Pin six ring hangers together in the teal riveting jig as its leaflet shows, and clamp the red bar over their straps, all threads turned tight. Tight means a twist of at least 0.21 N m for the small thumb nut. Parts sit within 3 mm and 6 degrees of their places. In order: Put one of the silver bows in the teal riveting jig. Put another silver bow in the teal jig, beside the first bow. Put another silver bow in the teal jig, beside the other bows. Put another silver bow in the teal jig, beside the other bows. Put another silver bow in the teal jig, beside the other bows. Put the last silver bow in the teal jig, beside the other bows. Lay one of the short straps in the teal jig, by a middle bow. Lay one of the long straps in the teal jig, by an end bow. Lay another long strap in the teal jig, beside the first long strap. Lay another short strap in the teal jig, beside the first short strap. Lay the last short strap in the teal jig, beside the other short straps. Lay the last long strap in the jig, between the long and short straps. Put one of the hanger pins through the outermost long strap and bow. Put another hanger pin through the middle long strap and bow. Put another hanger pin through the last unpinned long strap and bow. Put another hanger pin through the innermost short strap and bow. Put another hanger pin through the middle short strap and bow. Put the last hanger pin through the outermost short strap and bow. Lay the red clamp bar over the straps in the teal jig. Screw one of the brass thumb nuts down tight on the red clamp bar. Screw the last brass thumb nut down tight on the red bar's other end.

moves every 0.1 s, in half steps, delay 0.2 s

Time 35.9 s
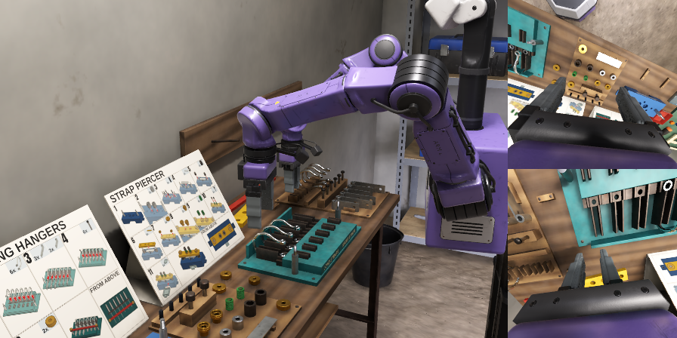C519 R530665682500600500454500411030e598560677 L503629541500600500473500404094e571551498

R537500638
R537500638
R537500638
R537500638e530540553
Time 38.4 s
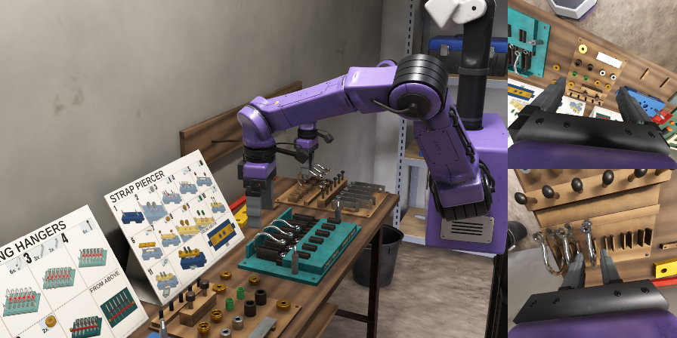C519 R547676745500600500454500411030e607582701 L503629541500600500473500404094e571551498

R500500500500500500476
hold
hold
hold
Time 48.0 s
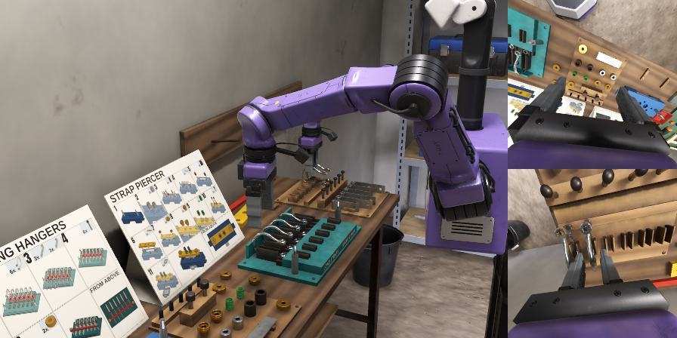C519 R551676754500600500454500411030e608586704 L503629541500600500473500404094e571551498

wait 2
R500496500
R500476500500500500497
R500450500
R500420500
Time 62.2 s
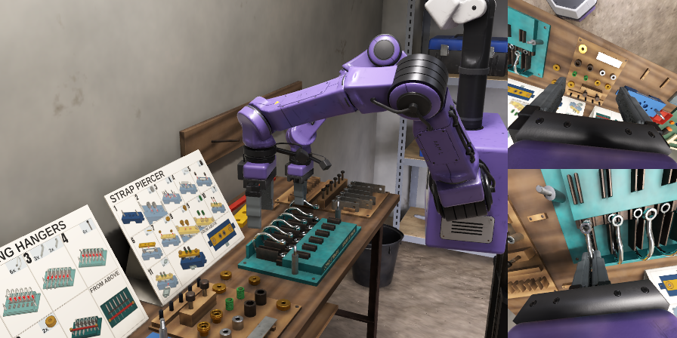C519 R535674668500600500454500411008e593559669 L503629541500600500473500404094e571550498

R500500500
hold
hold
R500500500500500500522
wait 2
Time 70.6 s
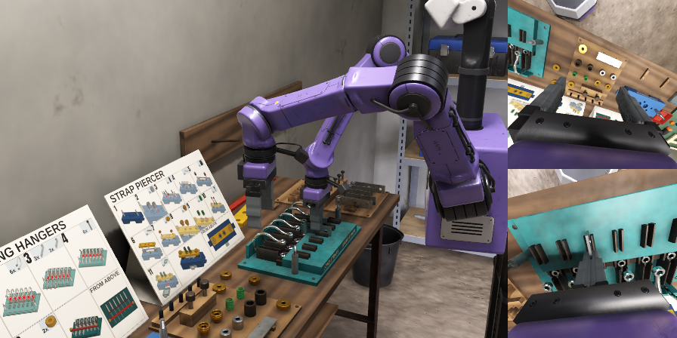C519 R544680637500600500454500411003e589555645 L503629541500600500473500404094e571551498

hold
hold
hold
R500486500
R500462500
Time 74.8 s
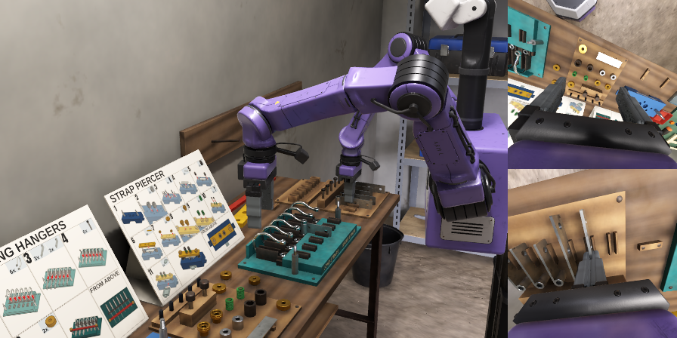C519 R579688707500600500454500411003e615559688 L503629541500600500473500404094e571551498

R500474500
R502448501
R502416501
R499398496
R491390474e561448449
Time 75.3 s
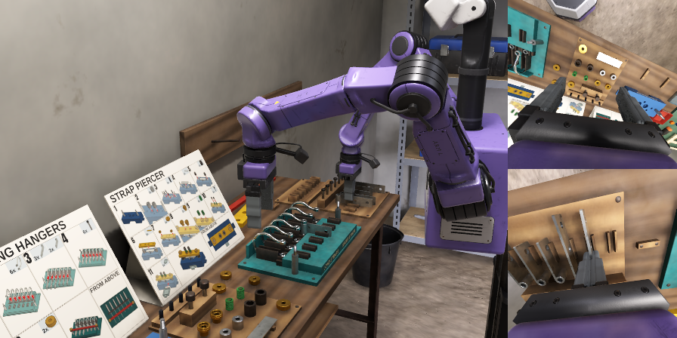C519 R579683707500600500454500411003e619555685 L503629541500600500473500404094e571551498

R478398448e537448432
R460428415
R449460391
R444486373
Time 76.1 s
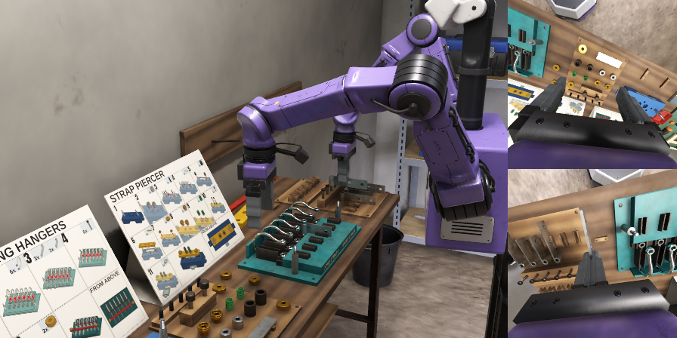C519 R568662682500600501454501411003e618543663 L503629541500600500473500404094e571551498

R441500366
R439500367
R441500366
R441500366
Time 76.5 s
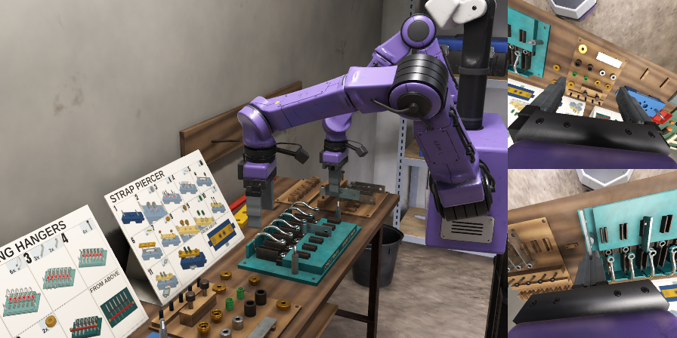C519 R558663660500600501454501411003e610543652 L503629541500600500473500404094e571551498

R441500366
R440500365
R440500365e457526439
R440500365e454530457
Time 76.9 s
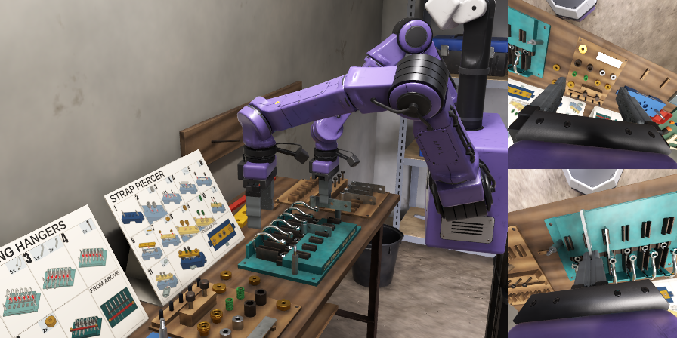C519 R548663638500600501454501411003e603546640 L503629541500600500473500404094e571551498

R441502366e449534477
R443508368e441542489
R446516378e435550493
R458538408e435554502
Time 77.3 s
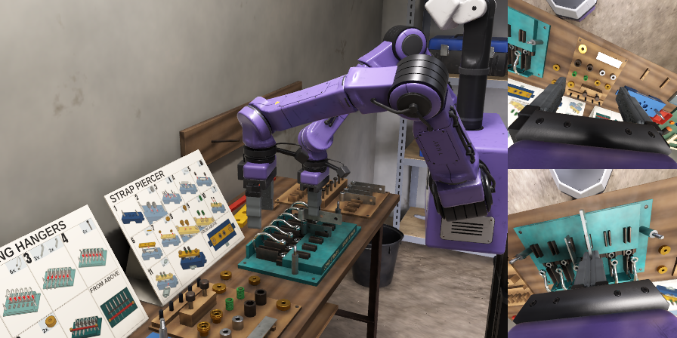C519 R538663616501600501454501411003e595551634 L503629541500600500473500404094e571550498

R473556442e441552501
R487558473e457542504
R497544489e471528506
R501524496e485516510
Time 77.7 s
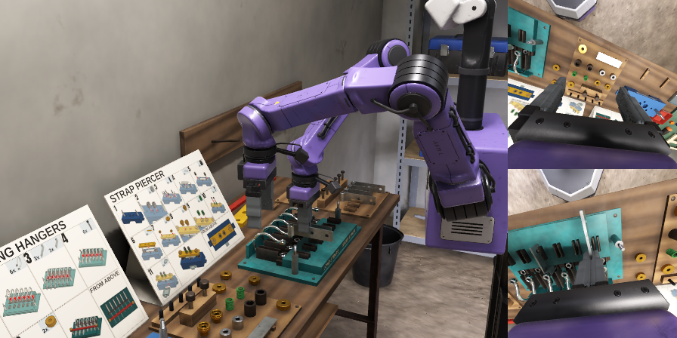C519 R532669602501600500454501411003e585560634 L503629541500600500473500404094e571551498

R501510498e490508512
Re495506509
hold
hold
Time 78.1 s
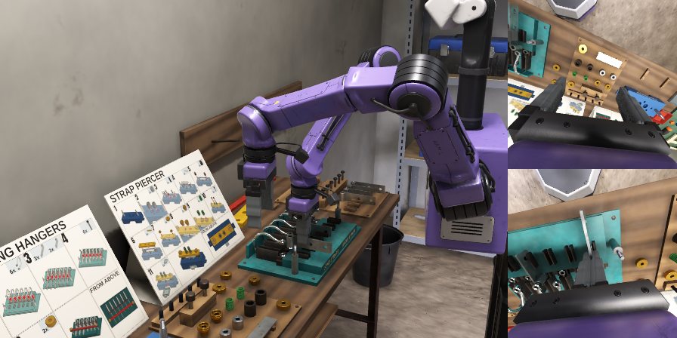C519 R531674601500600500454500411003e583562635 L503629541500600500473500404094e571551498

hold
hold
R502508501
R502518501
R502526501
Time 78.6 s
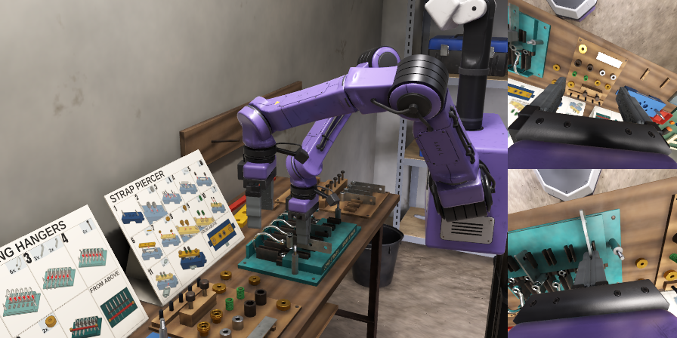C519 R531674601500600500454500411003e583562635 L503629541500600500473500404094e571551498

R500526500
R499524502
R499520502
R495514503
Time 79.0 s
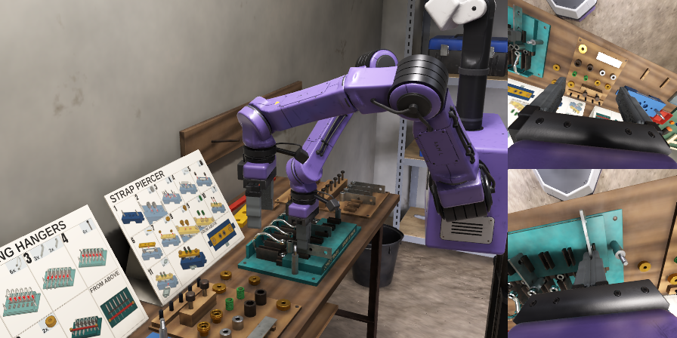C519 R531679601500600500454500411003e581564634 L503629541500600500473500404094e571551498

R488506505
R483502509
R480500511
R480498513
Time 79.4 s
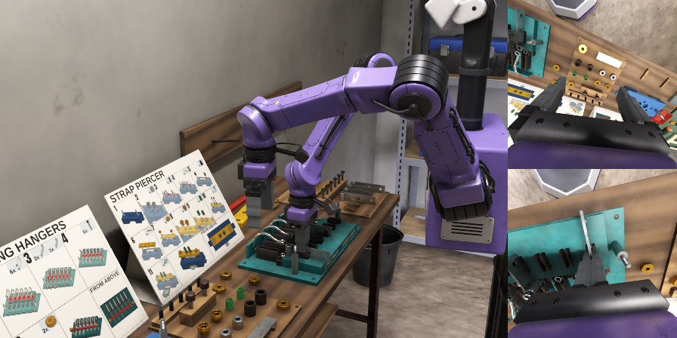C519 R530680602500600500454500411003e580566634 L503629541500600500473500404094e571551498

R483498509
R490498507
hold
hold
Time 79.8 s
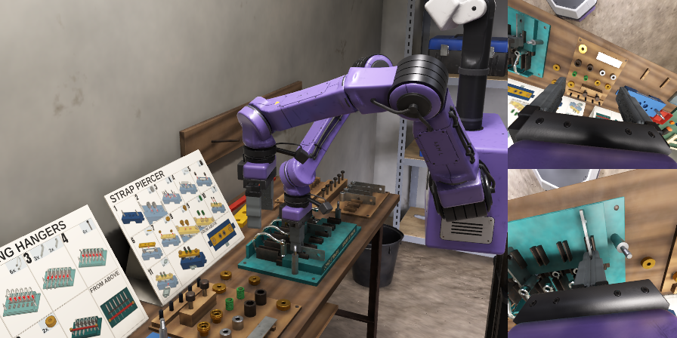C519 R527680603500600500454500411003e578567635 L503629541500600500473500404094e571551498

hold
R500500500500500500523
hold
hold
hold
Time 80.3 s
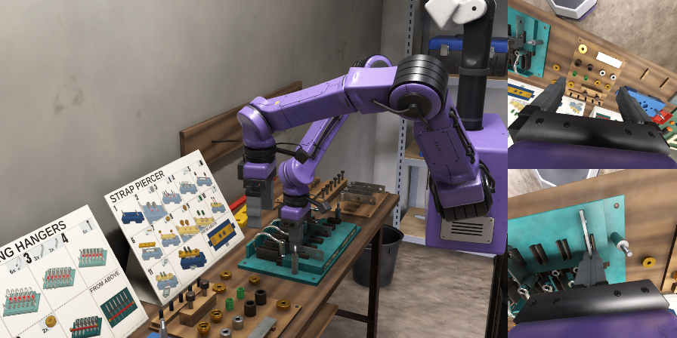C519 R527680604500600500454500411025e578568636 L503629541500600500473500404094e571551498

R500496500
R500476500
R501450502
R511424520
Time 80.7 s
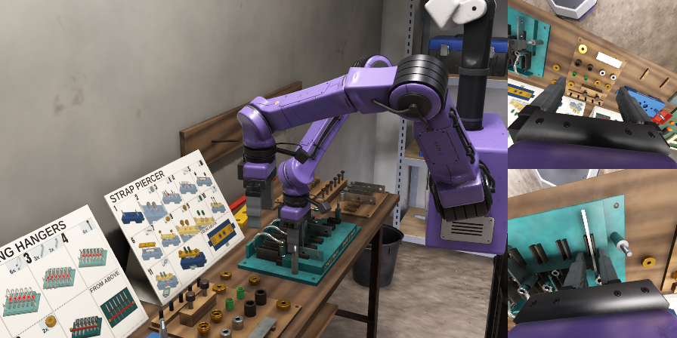C519 R527680604500600500454500411026e579567636 L503629541500600500473500404094e571551498

R523412542e547442547
R538432576e554442566
R553462603e553452576
R562490621e554462578
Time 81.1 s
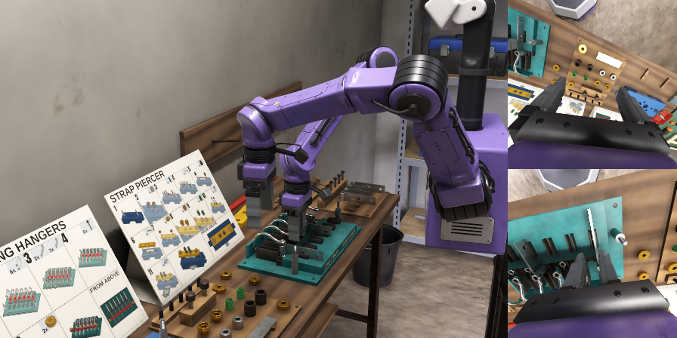C519 R529668607500600500454500411026e586558642 L503629541500600500473500404094e571551498

R565498627e556468579
R567500628e558472578
R568500629e563476577
R568502629e565482576
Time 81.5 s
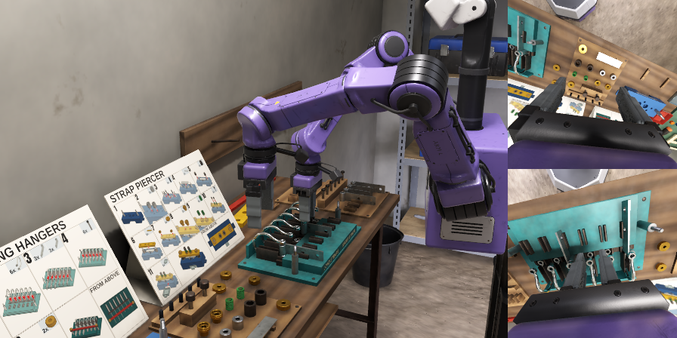C519 R538665627500600499454499411026e595552655 L503629541500600500473500404094e571551498

R568502629e568488574
R566502630e572492573
R566500630e575496570
R566500630e579500565
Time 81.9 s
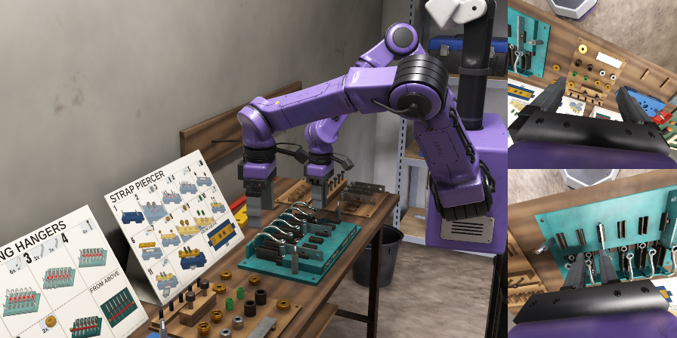C519 R549665648499600499454499411026e607550668 L503629541500600500473500404094e571551498

R568500629e582504562
R568502629e584510556
R568502629e583514551
R566502630e569504529
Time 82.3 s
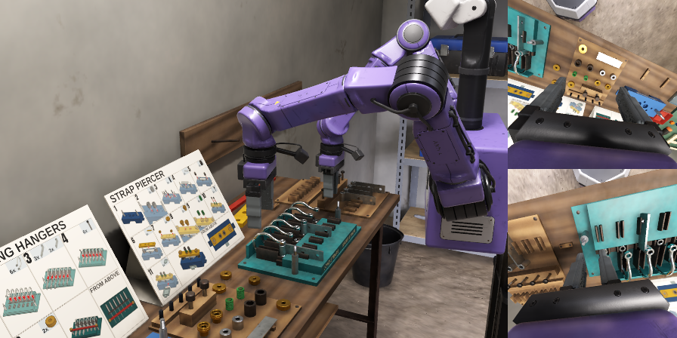C519 R560665670499600499454499411026e621550680 L503629541500600500473500404094e571551498

R566502630e535484487
R566500630e507474462
R566500630e494478465
R565508627e487492486
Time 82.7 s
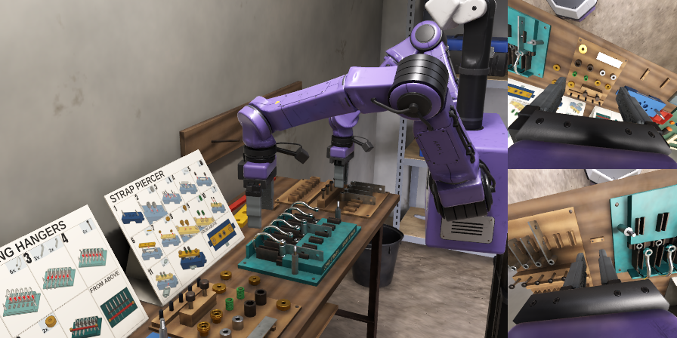C519 R571666691500600499454499411026e629550681 L503629541500600500473500404094e571551498

R561520618e478504504
R547544589e459516513
R528560554e450524521
R512560524e455524520
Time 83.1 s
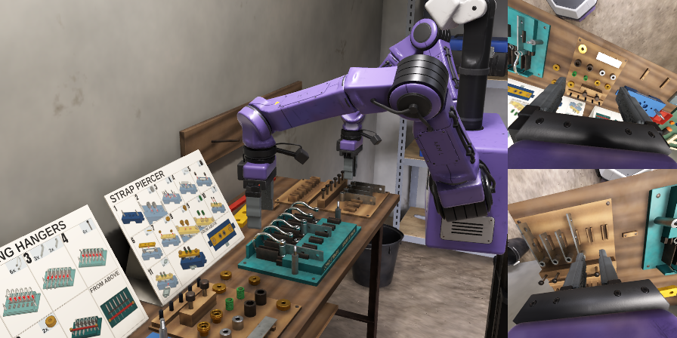C519 R581667711500600499454499411026e627550681 L503629541500600500473500404094e571550498

R503544509
R501526502
hold
hold
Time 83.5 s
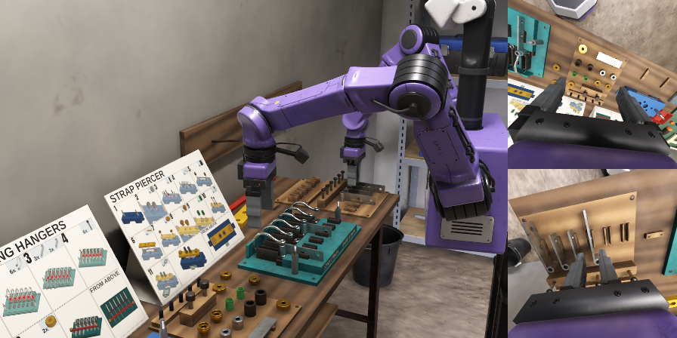C519 R584676716500600499454499411026e620553684 L503629541500600500473500404094e571551498

R500500500
hold
hold
R500516500
R500532500
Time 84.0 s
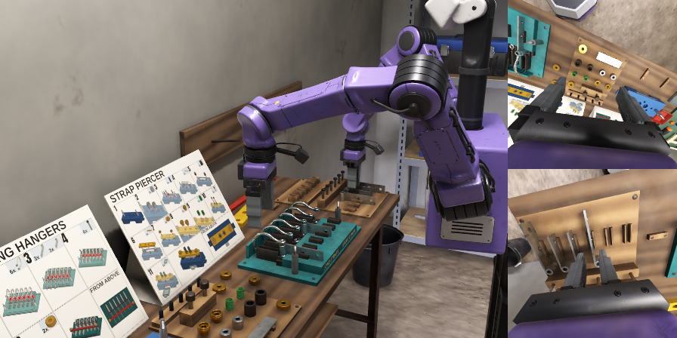C519 R584677716500600500454500411026e620554684 L503629541500600500473500404094e571551498

R500546500
R500550500
R498542499
R500530500
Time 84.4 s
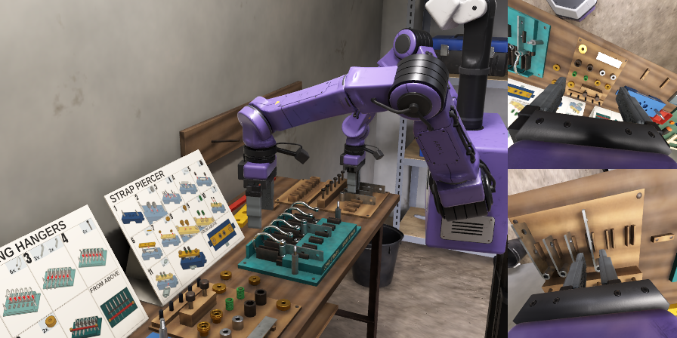C519 R584684716500600500454500411026e617557687 L503629541500600500473500404094e571551498

hold
R501506498
hold
R501500498500500500474
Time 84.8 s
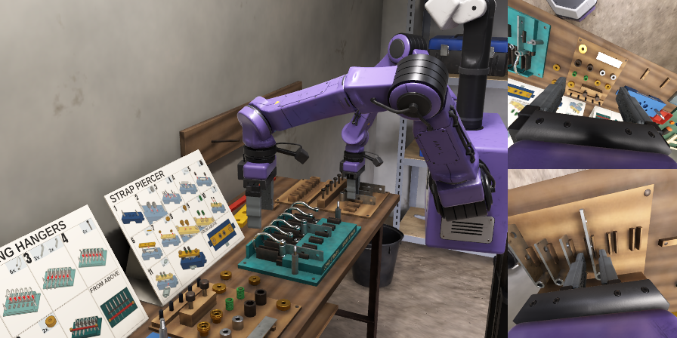C519 R584688716500600500454500411026e615559689 L503629541500600500473500404094e571551498

hold
hold
hold
R500496500
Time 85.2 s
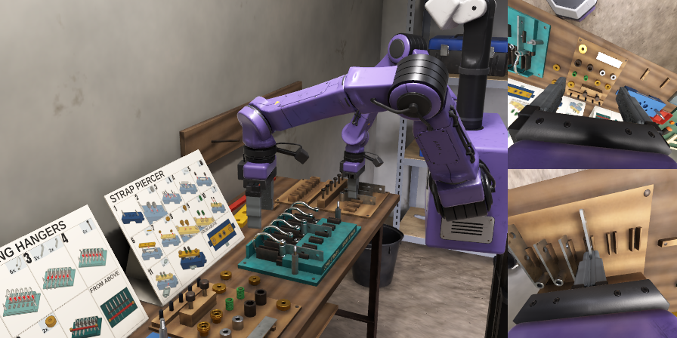C519 R584688715500600500454500411003e615559688 L503629541500600500473500404094e571551498

R500476500
R500450500
R500418500
R499398496
R490390476
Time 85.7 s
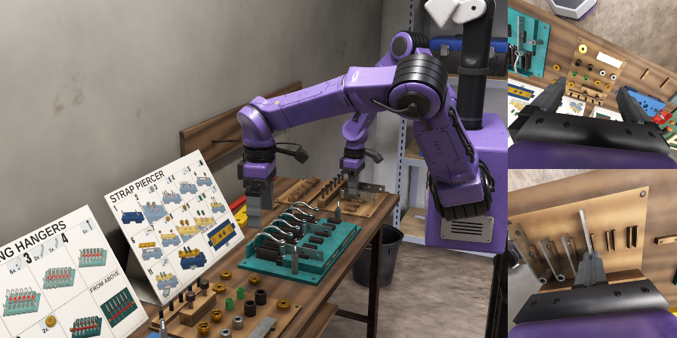C519 R584681716500600500454500411003e618555685 L503629541500600500473500404094e571551498

R479398452
R465428421e500454415
R452460394
R445486375
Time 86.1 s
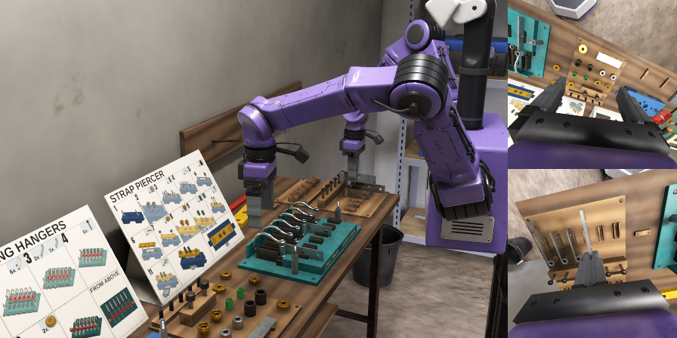C519 R581664709500600500454500411003e624546674 L503629541500600500473500404094e571551498

R442496370
R443500368
R443500368
R443500368
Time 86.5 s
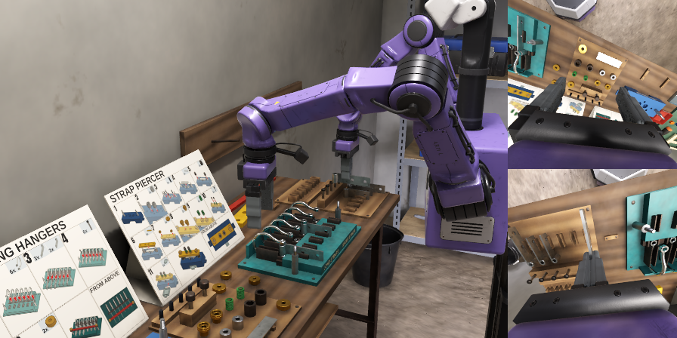C519 R571662689500600501454501411003e618543661 L503629541500600500473500404094e571551498

R443500368
R441500368e470502445
R441500368e470504447
R441500368e470508445
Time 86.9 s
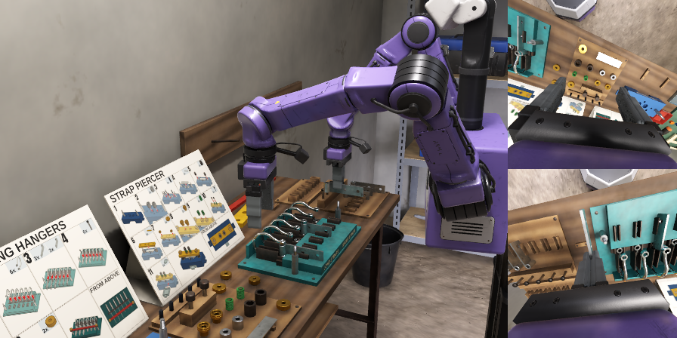C519 R562662667500600501454501411003e612542650 L503629541500600500473500404094e571551498

R443502368e468512440
R441502368e468516438
R441500366e467518449
R441500366e464520466
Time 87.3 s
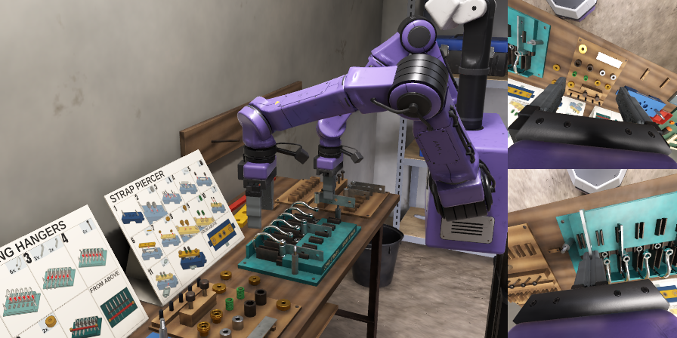C519 R552663646500600501454501411003e607544639 L503629541500600500473500404094e571551498

R443502367e458522486
R444508373e449530495
R447518382e442536500
R460540411e438542507
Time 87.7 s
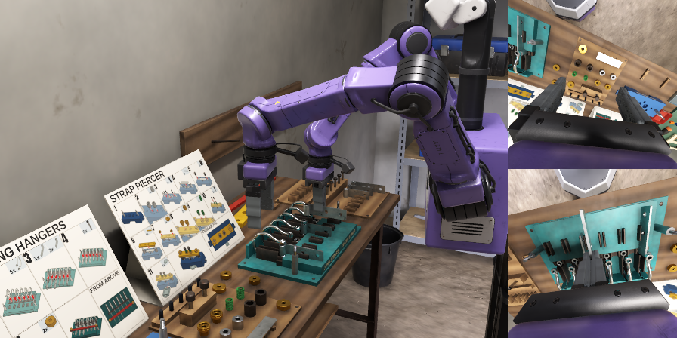C519 R543663624501600501454501411003e600548634 L503629541500600500473500404094e571551498

R475556443e442542506
R490556472e455534503
R497542489e471524498
R501524496e486512498
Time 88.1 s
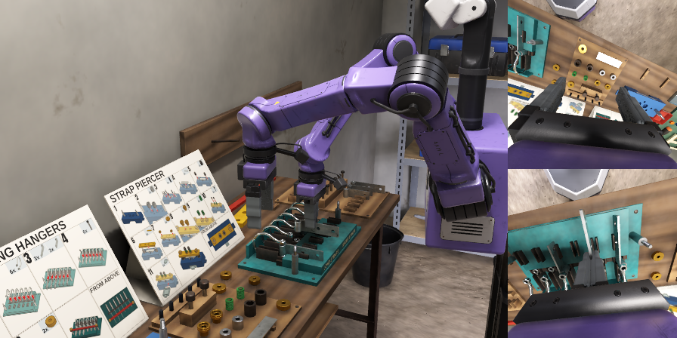C519 R537671613501600500454501411003e590555635 L503629541500600500473500404094e571551498

R501512498e494506498
R501504498e498502499
Re500502500
hold
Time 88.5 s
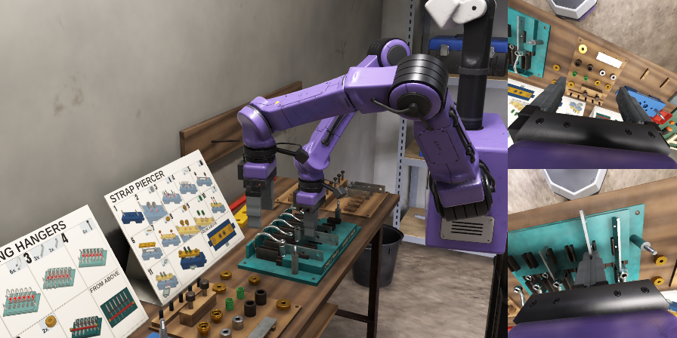C519 R537674612500600500454500411003e589556634 L503629541500600500473500404094e571551498

hold
hold
R500508500
R500516500
R500524500
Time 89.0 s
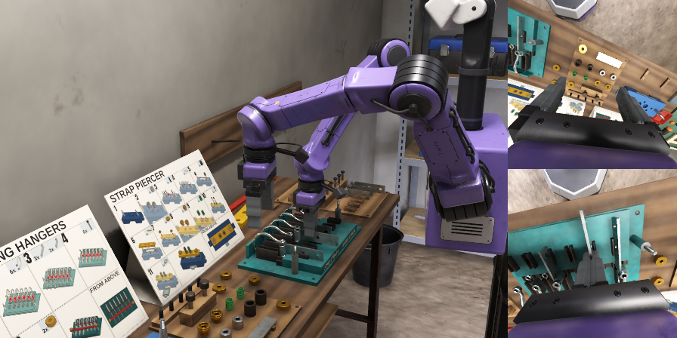C519 R537674612500600500454500411003e589557634 L503629541500600500473500404094e571551498

R499526502
R499524502
R499520502e486512506
R495512503e485510514
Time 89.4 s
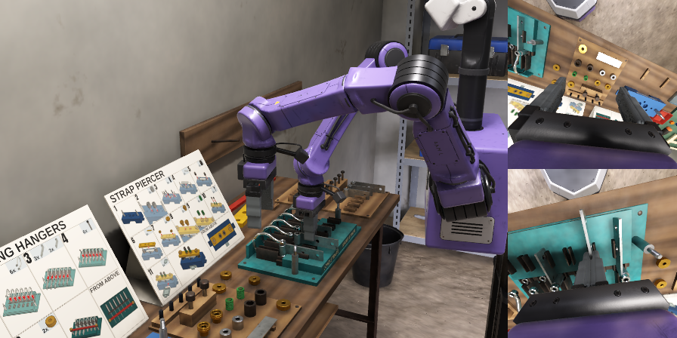C519 R537678612500600500454500411003e586559633 L503629541500600500473500404094e571551498

R488506505e486510519
R483502509e489510517
R480500513e492510514
R480498511e493508510
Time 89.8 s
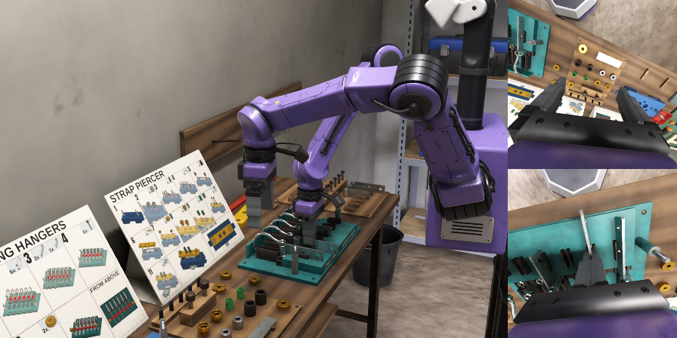C519 R536680613500600500454500411003e584561636 L503629541500600500473500404094e571551498

R483498509e494506507
R488498505e494504505
hold
hold
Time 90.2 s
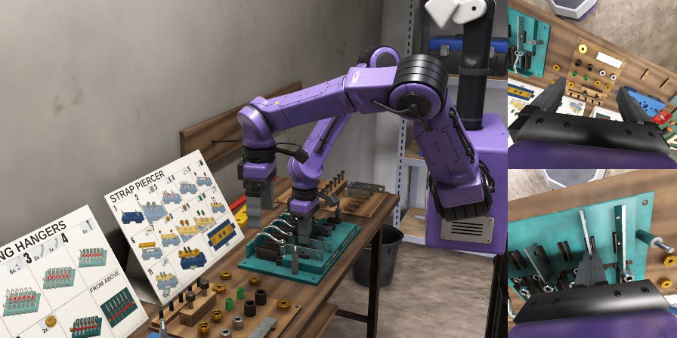C519 R533680614500600500454500411003e583562637 L503629541500600500473500404094e571551498

hold
R502500501500500500523
hold
hold
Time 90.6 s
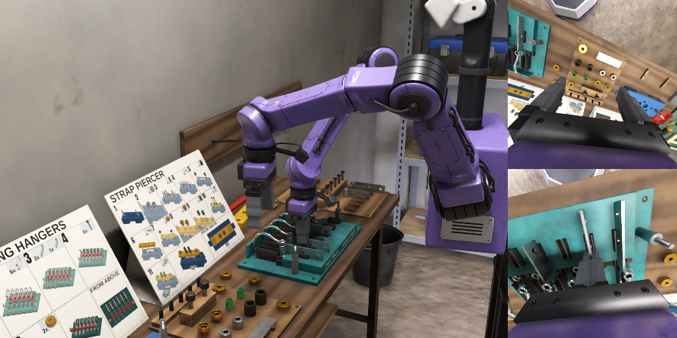C519 R532680615500600500454500411005e582562637 L503629541500600500473500404094e571551498

hold
R500496500
R500476500
R501450502
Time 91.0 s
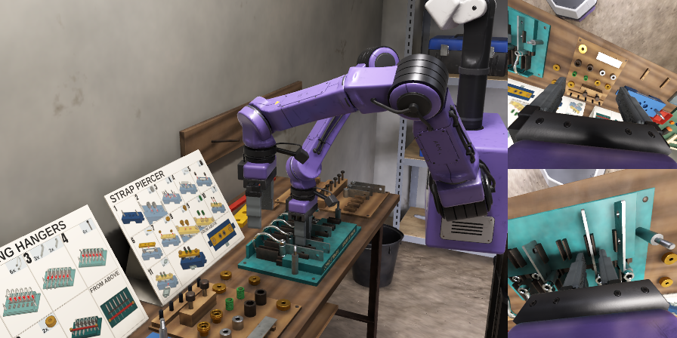C519 R532680615500600500454500411026e583562637 L503629541500600500473500404094e571551498

R509424517
R520414539
R537434573
R552464601
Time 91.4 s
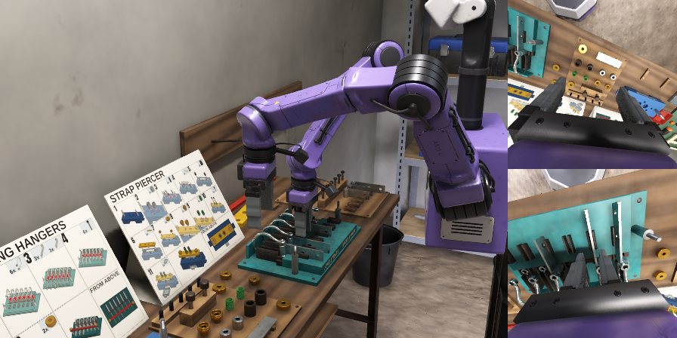C519 R533670617500600500454500411026e588556640 L503629541500600500473500404094e571551498

R561488620
R565498626e555476577
R565500626e557480577
R567502626e560484574
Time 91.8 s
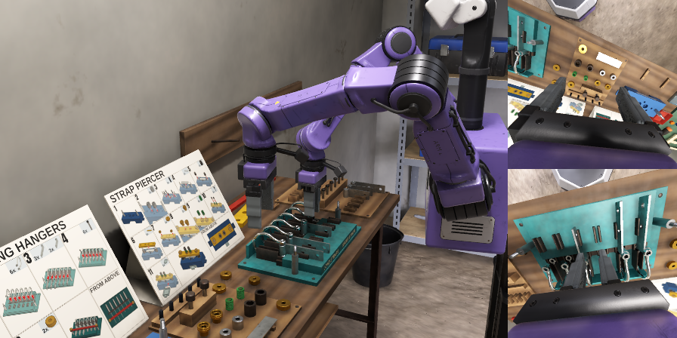C519 R542665635500600499454499411026e598549652 L503629541500600500473500404094e571551498

R567500626e561488568
R567500628e564492567
R565500627e567496563
R565502627e567500562
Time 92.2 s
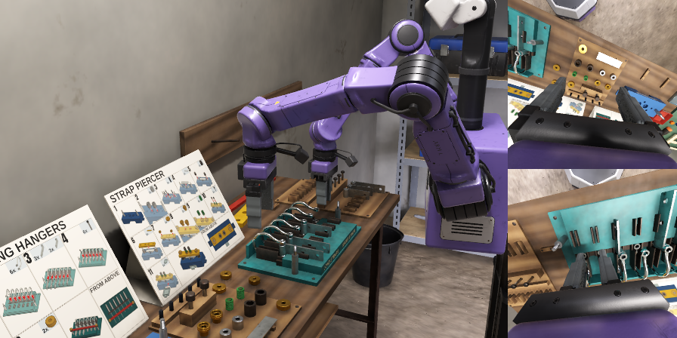C519 R553665656500600499454499411026e609547664 L503629541500600500473500404094e571551498

R565502626e568504558
R567502626e570506554
R567502628e569510549
R567502628e562508539
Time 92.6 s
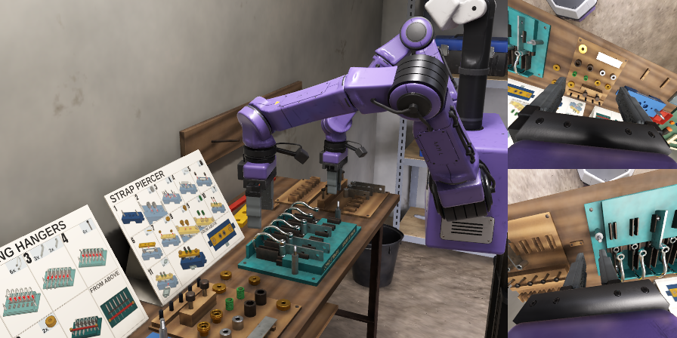C519 R564665677500600499454499411026e620548675 L503629541500600500473500404094e571551498

R567500628e538500513
R567500628e518494497
R564500629e504494493
R564500629e503502503
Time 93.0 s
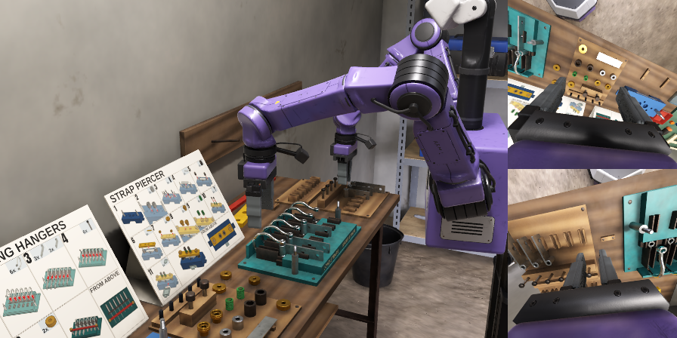C519 R575665698500600499454499411026e629549680 L503629541500600500473500404094e571551498

R563510625e494510515
R560524616e479516521
R544546584e458522523
R527560552e451528525
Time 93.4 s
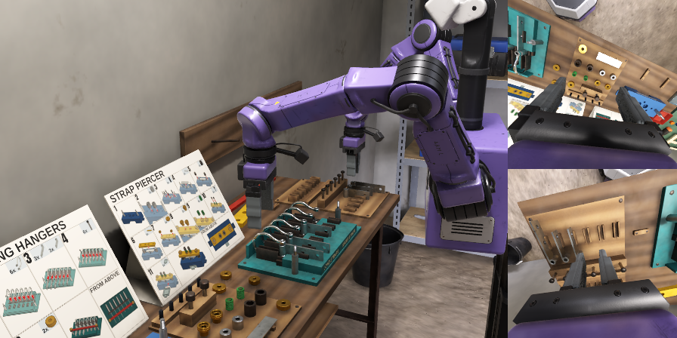C519 R585667718500600499454499411026e629550682 L503629541500600500473500404094e571551498

R510556522
R504542507
R501524502
hold
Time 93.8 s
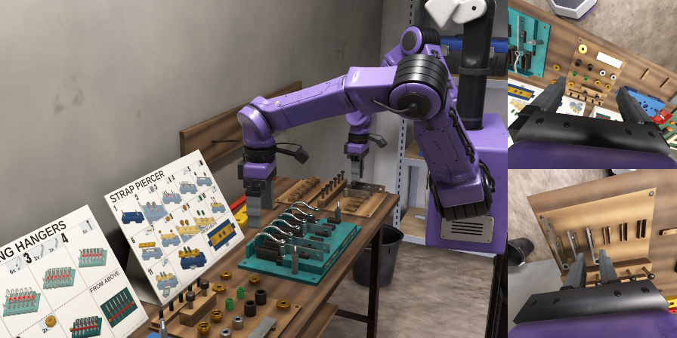C519 R588676724500600499454499411026e622555686 L503629541500600500473500404094e571551498

hold
hold
R498516499
R500532500
R500548500
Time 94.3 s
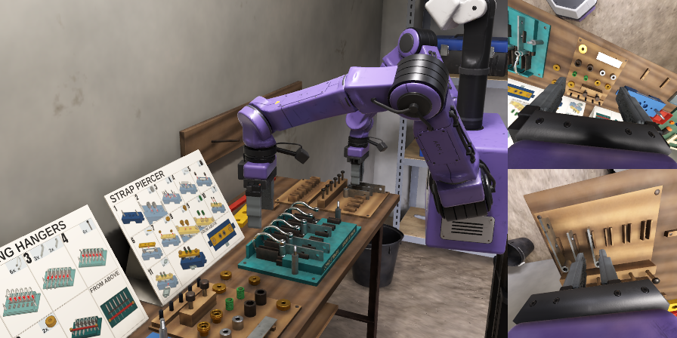C519 R588677724500600500454500411026e621555687 L503629541500600500473500404094e571551498

R502550501
R500542500
R500530500
hold
